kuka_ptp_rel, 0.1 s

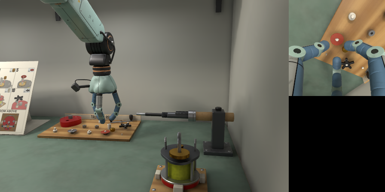R joints -12 49 64 -2 58 -6, 608 133 73, 1 0 -100, 94 33 0, 31, tips 0 -24 147, 20 12 147, -20 12 147. Torso joints 247. Base. Camera -31 -373 309, 86 47 -20, 47 -88 -3

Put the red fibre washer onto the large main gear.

PTP_REL {A1 0.01, A2 0.33, A3 -0.07, A4 0.00, A5 -0.27, A6 0.00}
GRIP(31.3)
